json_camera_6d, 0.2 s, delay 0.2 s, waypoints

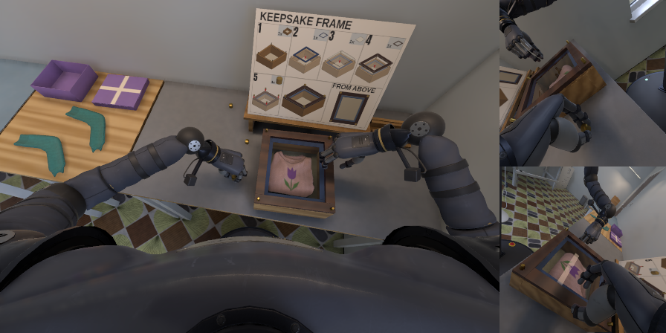R 256 -6 604, -5 40 92, -99 -14 1, 37, tips 15 21 124, 24 73 125, 7 72 125, -10 40 66, -21 39 60. L -56 38 697, 0 41 91, -99 -13 6, 7, tips 15 -34 124, 24 -56 126, 6 -57 125, -10 -43 56, -22 -42 50. Base. Head 0 66. Camera 1467, 0 -41 -91
{"right": {"position": [0.256, -0.006, 0.604], "rotation": [-0.133, 0.907, -0.399, -0.990, -0.143, 0.005], "gripper": 0.037, "thumb": [0.015, 0.021, 0.124], "index": [0.024, 0.073, 0.125], "middle": [0.007, 0.072, 0.125], "ring": [-0.010, 0.040, 0.066], "little": [-0.021, 0.039, 0.060]}, "left": {"position": [-0.056, 0.038, 0.697], "rotation": [-0.140, 0.904, -0.403, -0.990, -0.129, 0.056], "gripper": 0.007, "thumb": [0.015, -0.034, 0.124], "index": [0.024, -0.056, 0.126], "middle": [0.006, -0.057, 0.125], "ring": [-0.010, -0.043, 0.056], "little": [-0.022, -0.042, 0.050]}, "base": [0.000, 0.000, 0.000], "head": [-0.001, 1.151]}

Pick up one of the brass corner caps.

{"right": {"position": [0.257, -0.006, 0.604], "rotation": [-0.140, 0.903, -0.406, -0.989, -0.150, 0.008], "gripper": 0.037, "thumb": [0.015, 0.021, 0.124], "index": [0.024, 0.073, 0.125], "middle": [0.007, 0.073, 0.125], "ring": [-0.010, 0.040, 0.065], "little": [-0.021, 0.039, 0.059]}, "left": {"position": [-0.056, 0.035, 0.692], "rotation": [-0.140, 0.904, -0.404, -0.990, -0.128, 0.056], "gripper": 0.000, "thumb": [0.017, -0.049, 0.120], "index": [0.022, -0.047, 0.123], "middle": [0.006, -0.051, 0.123], "ring": [-0.010, -0.043, 0.056], "little": [-0.022, -0.042, 0.050]}, "base": [0.000, 0.000, 0.001], "head": [0.001, 1.150]}
